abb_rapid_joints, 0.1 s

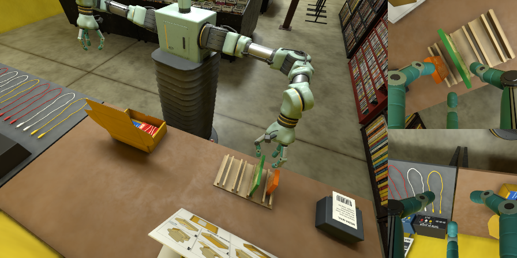R joints 124 74 -93 127 -125 129 112, 375 -371 339, 25 -7 -97, 26 97 0, 62, tips 0 -39 146, 34 20 147, -33 20 147. L joints 113 96 -107 89 -121 90 -113, 385 663 191, 33 6 -94, 19 -98 0, 61, tips 0 39 147, 33 -19 146, -33 -19 147. Torso joints 416. Base. Camera 835 624 768, -53 -37 -76, -57 82 0
T_ROB_R: MoveAbsJ [124.0,74.0,-92.8,127.2,-124.5,128.5,112.1], vmax, fine, tool0;
T_ROB_R: g_MoveTo 61.8;
T_ROB_R: Set_thumb [0.0,-38.8,146.3];
T_ROB_R: Set_index [34.0,19.7,146.8];
T_ROB_R: Set_middle [-33.2,19.7,146.7];
T_ROB_L: MoveAbsJ [112.5,96.4,-106.5,89.0,-120.6,90.3,-112.8], vmax, fine, tool0;
T_ROB_L: g_MoveTo 60.8;
T_ROB_L: Set_thumb [0.0,38.7,146.6];
T_ROB_L: Set_index [33.1,-19.4,146.2];
T_ROB_L: Set_middle [-32.9,-19.2,146.7];
Set_torso [415.6];
Set_base [0.0,0.0,0.0];

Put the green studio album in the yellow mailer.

T_ROB_R: g_MoveTo 62.0;
T_ROB_R: Set_index [34.0,20.0,146.6];
T_ROB_R: Set_middle [-33.4,19.7,147.1];
T_ROB_L: MoveAbsJ [111.2,95.2,-109.4,87.6,-117.9,85.0,-110.7], vmax, fine, tool0;
T_ROB_L: g_MoveTo 56.9;
T_ROB_L: Set_thumb [0.0,34.7,146.6];
T_ROB_L: Set_index [30.1,-17.4,146.2];
T_ROB_L: Set_middle [-29.9,-17.2,146.7];
Set_base [0.2,0.0,0.0];
